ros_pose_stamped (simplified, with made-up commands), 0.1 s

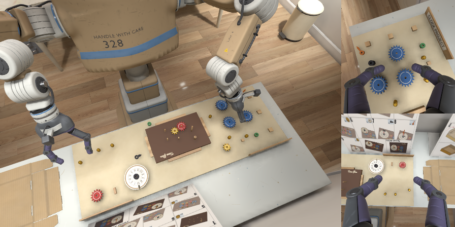R 457 -278 1069, 50 0 -87, 0 -100 0, 72, tips 0 -44 146, 0 44 147. L 442 357 914, 13 44 -89, 96 -29 0, 58, tips 0 37 137, 0 -37 138. Base. Camera 700 -41 1651, -42 13 -90, 34 94 -2
right_pose: {position: {x: 0.4568, y: -0.2780, z: 1.0687}, orientation: {x: -0.966, y: -0.002, z: -0.259, w: 0.001}}
right_gripper: {position: 0.0716}
right_thumb: {thumb_x: 0.0000, thumb_y: -0.0445, thumb_z: 0.1460}
right_index: {index_x: 0.0000, index_y: 0.0437, index_z: 0.1467}
left_pose: {position: {x: 0.4419, y: 0.3566, z: 0.9144}, orientation: {x: -0.780, y: -0.579, z: -0.189, w: 0.141}}
left_gripper: {position: 0.0578}
left_thumb: {thumb_x: 0.0000, thumb_y: 0.0373, thumb_z: 0.1366}
left_index: {index_x: 0.0000, index_y: -0.0370, index_z: 0.1376}
base: {forward: 0.0000, left: 0.0000, turn_left: 0.000}

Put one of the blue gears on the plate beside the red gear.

right_pose: {position: {x: 0.4569, y: -0.2775, z: 1.0690}, orientation: {x: -0.966, y: -0.002, z: -0.259, w: 0.000}}
right_gripper: {position: 0.0721}
right_thumb: {thumb_x: 0.0000, thumb_y: -0.0447, thumb_z: 0.1460}
right_index: {index_x: 0.0000, index_y: 0.0441, index_z: 0.1467}
left_pose: {position: {x: 0.4483, y: 0.3959, z: 0.8962}, orientation: {x: -0.784, y: -0.567, z: -0.205, w: 0.148}}
left_gripper: {position: 0.0580}
left_thumb: {thumb_x: 0.0000, thumb_y: 0.0377, thumb_z: 0.1375}
left_index: {index_x: 0.0000, index_y: -0.0377, index_z: 0.1376}
base: {forward: 0.0002, left: 0.0002, turn_left: 0.000}
